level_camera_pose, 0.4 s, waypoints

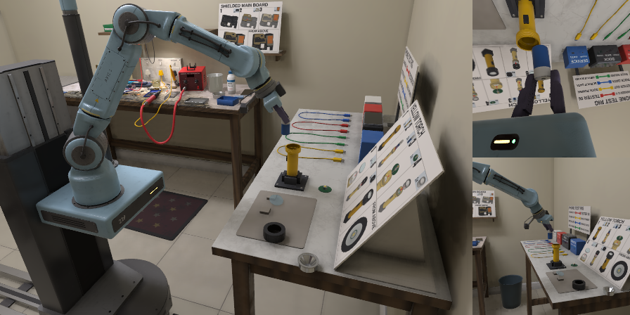R 131 327 944, 56 83 -2, 4 0 100, 24. Base. Camera 533, -2 44 90, 100 4 0
R533582486556583498504500600024 B500500500

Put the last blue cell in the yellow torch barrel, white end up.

R538585479556583496507500600014
